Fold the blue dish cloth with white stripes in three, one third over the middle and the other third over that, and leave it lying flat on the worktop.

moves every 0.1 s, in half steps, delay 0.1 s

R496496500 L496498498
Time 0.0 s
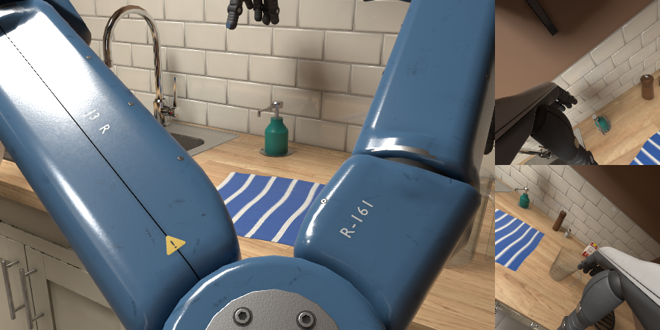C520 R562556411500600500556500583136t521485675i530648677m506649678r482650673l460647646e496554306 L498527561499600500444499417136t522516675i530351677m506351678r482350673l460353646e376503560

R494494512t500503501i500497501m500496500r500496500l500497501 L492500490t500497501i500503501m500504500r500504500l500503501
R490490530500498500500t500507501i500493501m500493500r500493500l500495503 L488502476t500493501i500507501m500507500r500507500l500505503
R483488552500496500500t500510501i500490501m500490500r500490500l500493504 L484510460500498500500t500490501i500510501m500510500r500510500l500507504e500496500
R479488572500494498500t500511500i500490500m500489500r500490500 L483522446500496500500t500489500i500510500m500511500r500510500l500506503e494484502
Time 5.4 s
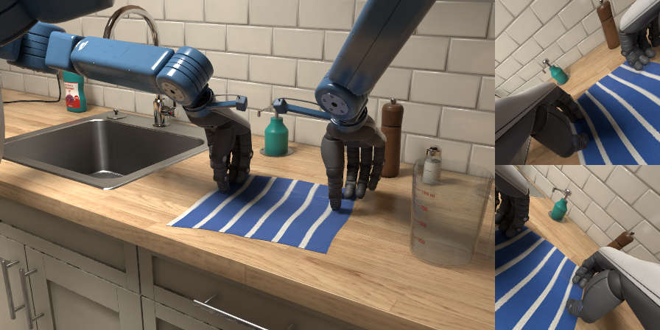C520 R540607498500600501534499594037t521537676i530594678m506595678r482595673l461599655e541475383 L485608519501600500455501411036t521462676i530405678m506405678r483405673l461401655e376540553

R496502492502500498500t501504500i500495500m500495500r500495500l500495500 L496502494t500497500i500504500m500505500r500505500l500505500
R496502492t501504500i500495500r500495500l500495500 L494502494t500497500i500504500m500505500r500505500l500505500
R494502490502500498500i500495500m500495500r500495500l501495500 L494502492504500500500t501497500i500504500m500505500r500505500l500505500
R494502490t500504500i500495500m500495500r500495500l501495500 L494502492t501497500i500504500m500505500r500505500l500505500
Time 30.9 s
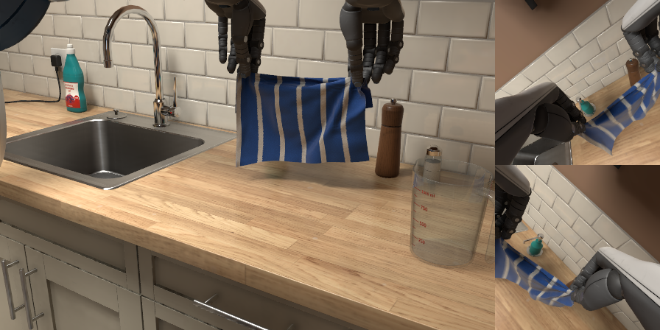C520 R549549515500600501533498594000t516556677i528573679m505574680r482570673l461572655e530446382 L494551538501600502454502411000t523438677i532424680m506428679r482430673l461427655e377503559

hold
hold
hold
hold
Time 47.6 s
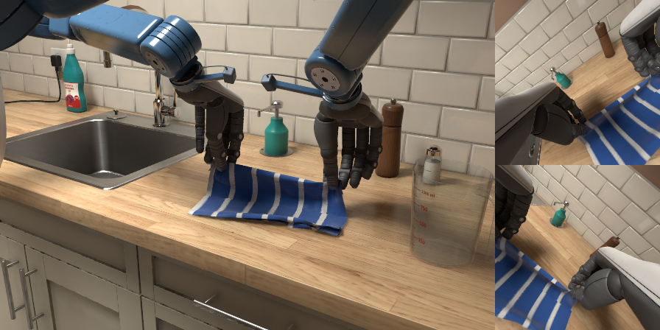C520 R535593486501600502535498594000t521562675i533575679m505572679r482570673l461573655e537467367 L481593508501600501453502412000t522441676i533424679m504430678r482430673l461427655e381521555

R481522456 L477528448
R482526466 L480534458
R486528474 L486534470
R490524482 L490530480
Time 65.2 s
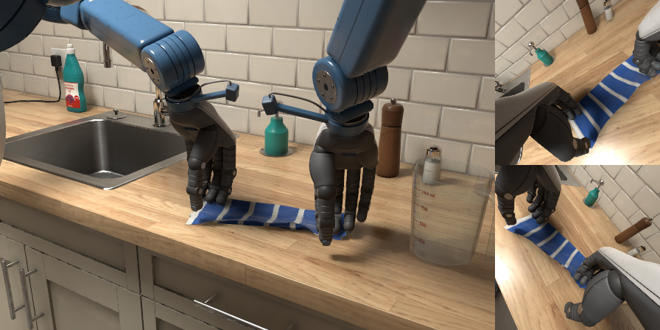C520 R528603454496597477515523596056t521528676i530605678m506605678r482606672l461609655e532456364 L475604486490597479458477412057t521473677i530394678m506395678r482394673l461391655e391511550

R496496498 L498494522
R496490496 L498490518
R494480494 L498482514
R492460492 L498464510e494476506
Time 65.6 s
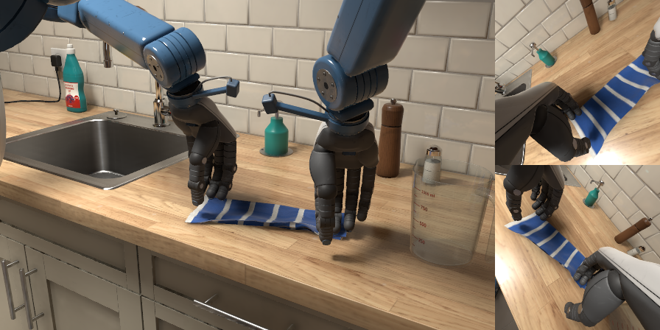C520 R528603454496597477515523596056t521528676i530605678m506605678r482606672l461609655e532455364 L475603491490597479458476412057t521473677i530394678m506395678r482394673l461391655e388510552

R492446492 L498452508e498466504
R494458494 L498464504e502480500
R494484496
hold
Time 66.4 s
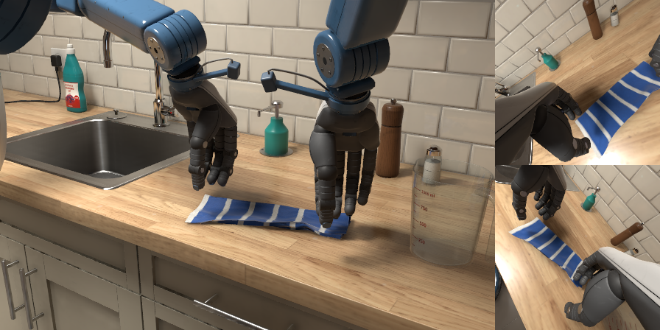C520 R527595453496597477515523596056t521528676i530605678m506605678r482606672l461609655e527445364 L476596492490597479458477412057t521473677i530394678m506395678r482394673l461391655e387505553

L494502462
L495512456
L494522464
L494528478
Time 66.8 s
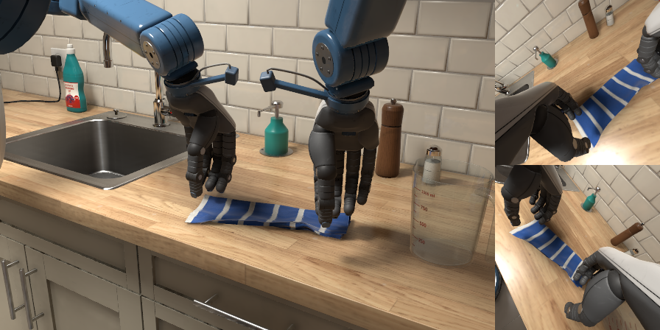C520 R527594452496597477515523596056t521528676i530605678m506605678r482606672l461609655e526445364 L475598486490597479458477412057t521473677i530394678m506395678r482394673l461391655e390507551

L494528488
L496520500
L498512510e498506500
L500506516e494500504
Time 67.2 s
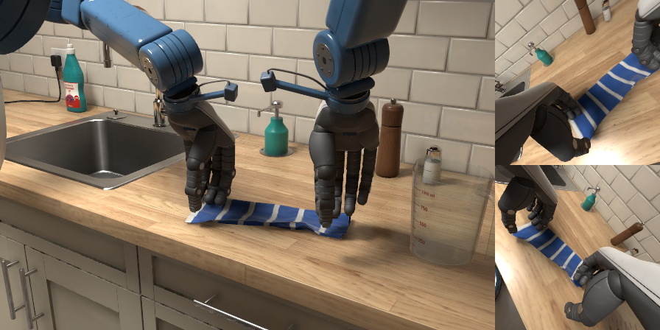C520 R527595453496597477515523596056t521528676i530605678m506605678r482606672l461609655e527445364 L475603484490597479458477412057t521473677i530394678m506395678r482394673l461391655e392511549

L502502518e492500506
L502500520e492502506
L502496520e492500506
L500496520e492500506
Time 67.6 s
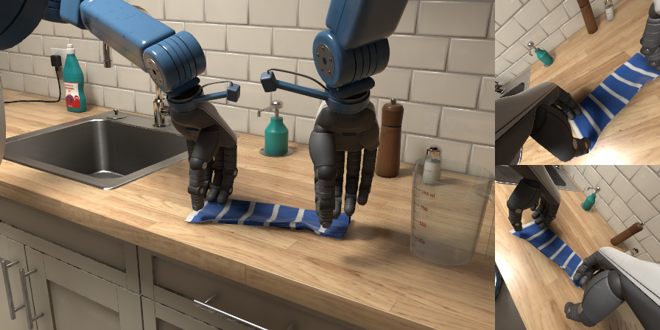C520 R527595453496597477515523596056t521528676i530605678m506605678r482606672l461609655e527445364 L476604488490597479458476412057t521473677i530394678m506395678r482394673l461391655e390511551

L500498520e492500506
L502496520e494500504
L502494518e498496502
L502488516
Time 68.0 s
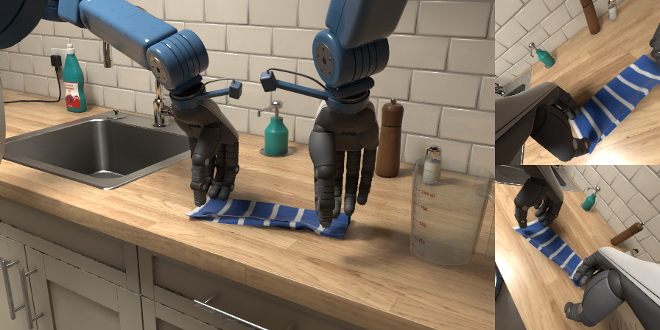C520 R527594453496597477515523596056t521528676i530605678m506605678r482606672l461609655e527445364 L476604492490597479458476412057t521473677i530394678m506395678r482394673l461391655e388510552

L500480512
L500462508
L498454504
L498466500
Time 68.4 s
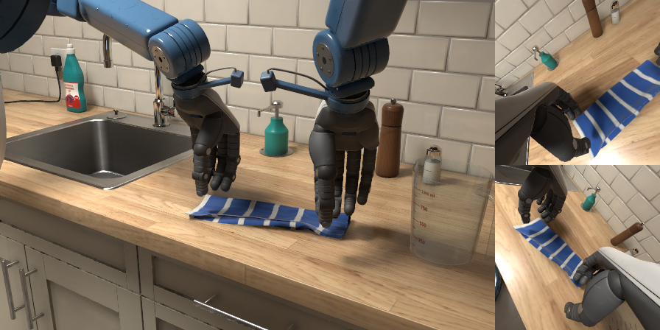C520 R527595453496597477515523596056t521528676i530605678m506605678r482606672l461609655e527445364 L477599495490597479458477412057t521473677i530394678m506395678r482394673l461391655e387507553

L498486500
hold
hold
R496476498 L494472498
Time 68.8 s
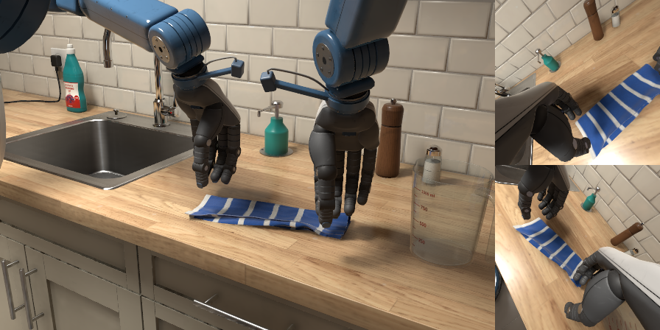C520 R527595453496597477515523596056t521528676i530605678m506605678r482606672l461609655e527445364 L477596495490597479458477412057t521473677i530394678m506395678r482394673l461391655e387505553

R494450496 L492444494
R492430494e468446496 L484424486e498456500
R488426490e468460474 L474420476e498452500
R488424484e471478448 L468420470e498456498
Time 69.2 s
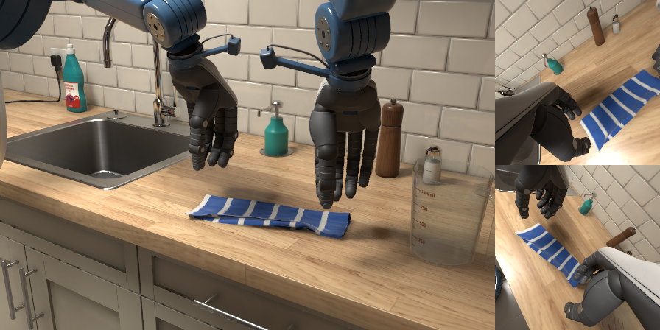C520 R527584452497597477516523596056t521528676i530605678m506605678r482606672l461609655e521437363 L475584493490597479458477412057t521473677i530394678m506395678r482394673l461391655e386500554

R486428478e473494434 L462430462e500464498
R486434478e477500436 L462440460
R486446476e481502446 L464450462
R488458480e486504460 L468464470
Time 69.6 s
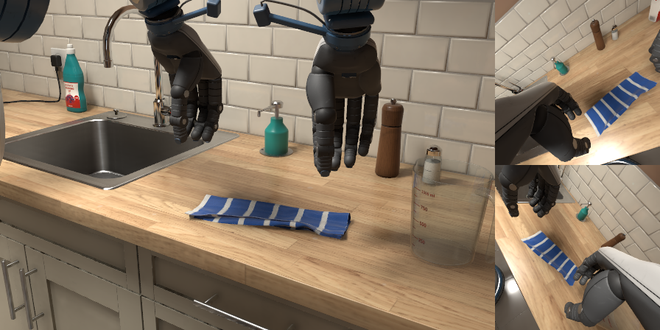C520 R525570447497598478516522596056t521528676i530605678m506605678r482606672l461609655e513432350 L468570485491597479459478412057t521473677i530394678m506395678r482394673l461391655e385491554

R488470484e492504472 L474476476
R492484492e500508488 L484488486
Re506508498
R498498500
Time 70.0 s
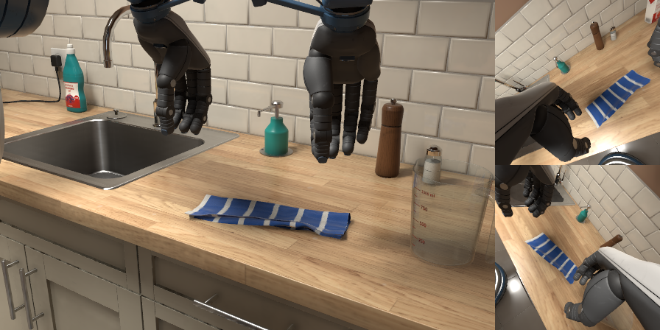C520 R523565444497597477516523596056t521528676i530605678m506605678r482606672l461609655e510431343 L464566481490597479458477412057t521473677i530394678m506395678r482394673l461391655e385488553

hold
hold
hold
hold
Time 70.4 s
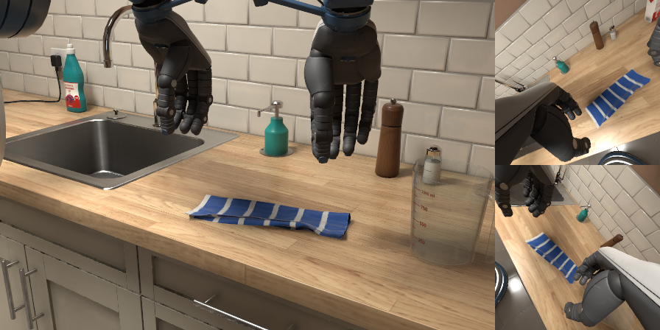C520 R524565445496597477516523596056t521528676i530605678m506605678r482606672l461609655e510431343 L465566481490597479458477412057t521473677i530394678m506395678r482394673l461391655e385488553

L496498498
hold
hold
hold
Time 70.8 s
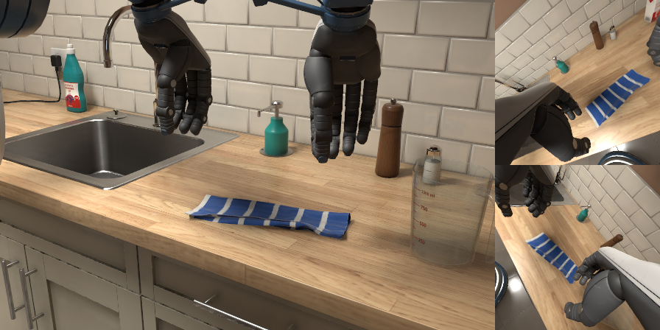C520 R524565445496597477516523596056t521528676i530605678m506605678r482606672l461609655e510431343 L464566481490597479458477412057t521473677i530394678m506395678r482394673l461391655e385488553

hold
hold
hold
hold
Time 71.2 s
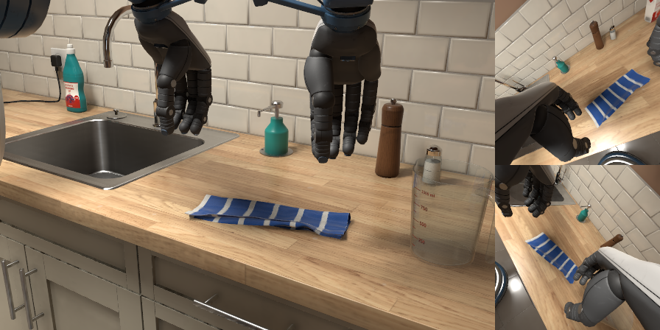C520 R524565445496597477516523596056t521528676i530605678m506605678r482606672l461609655e510431343 L464566481490597479458477412057t521473677i530394678m506395678r482394673l461391655e385488553

done
